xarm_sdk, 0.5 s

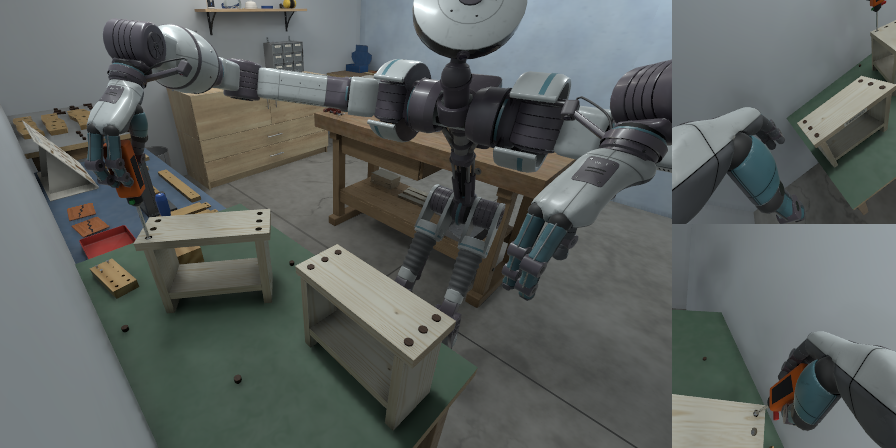R 818 -354 370, 6 -2 -100, 89 46 4, 35, tips 5 32 151, 30 83 153, 8 92 154. L 563 340 335, 0 -1 -100, -97 25 0, 100, tips 21 3 153, 30 -118 155, 6 -118 154. Base. Camera 1047 360 646, -65 -54 -53, -64 77 0
right.set_servo_cartesian([817.6, -353.6, 370.1, 177.7, 2.4, 117.4])
right.set_gripper_position(251)
right.move_thumb(5.3, 32.1, 150.6)
right.move_index(30.5, 83.0, 153.3)
right.move_middle(8.3, 92.2, 154.4)
left.set_servo_cartesian([563.0, 339.9, 334.9, -179.9, -0.6, -104.6])
left.set_gripper_position(717)
left.move_thumb(21.4, 2.5, 153.0)
left.move_index(29.6, -118.2, 154.7)
left.move_middle(5.7, -118.3, 154.3)
base.move(0.0, 0.0, 0.0)

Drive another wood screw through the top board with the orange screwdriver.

right.set_servo_cartesian([818.8, -355.5, 357.9, 178.1, 2.1, 116.9])
right.set_gripper_position(145)
right.move_thumb(18.7, 52.7, 147.5)
right.move_index(30.1, 74.0, 151.2)
right.move_middle(7.3, 80.6, 151.6)
left.set_servo_cartesian([564.6, 339.1, 334.4, -180.0, -0.6, -104.6])
left.set_gripper_position(714)
left.move_thumb(21.2, 2.4, 153.1)
left.move_index(29.6, -118.1, 154.7)
left.move_middle(5.7, -118.1, 154.3)
base.move(0.1, 0.1, 0.0)
